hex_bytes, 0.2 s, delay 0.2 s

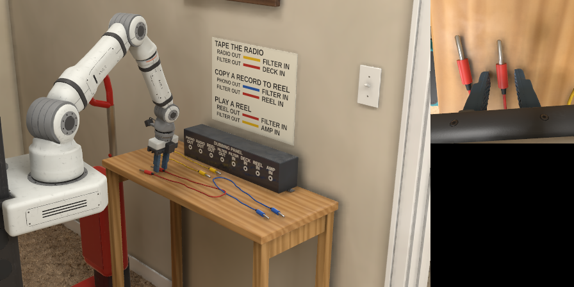R -199 861 2180, -13 98 11, 63 0 77, 32. Camera 879, 0 33 94, 100 0 0

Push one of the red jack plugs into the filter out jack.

8028047FB800800800FFF
